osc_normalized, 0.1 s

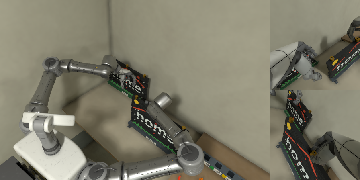R 666 -213 329, 0 0 -100, 94 34 0, 18, tips 16 33 134, 26 67 135, 7 67 135, -11 44 72. L 702 55 379, -9 -24 -97, -94 34 0, 68, tips 12 -9 134, 26 -93 136, 7 -93 136, -11 -44 71. Base. Camera -131 -519 1270, 62 39 -68, 56 -83 4

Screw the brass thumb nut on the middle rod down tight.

[0.000, 0.000, 0.000, 0.000, 0.000, 0.000, 0.95, 0.001, 0.078, -0.031, -0.006, -0.036, -0.018, 0.000, -0.030, -0.018, 0.000, 0.000, -0.008, 0.000, 0.000, 0.000, 0.000, 0.000, 0.000, -0.33, 0.000, 0.000, 0.000, 0.000, 0.000, 0.000, 0.000, 0.000, 0.000, 0.000, 0.000, 0.000, 0.000, 0.000, 0.000]
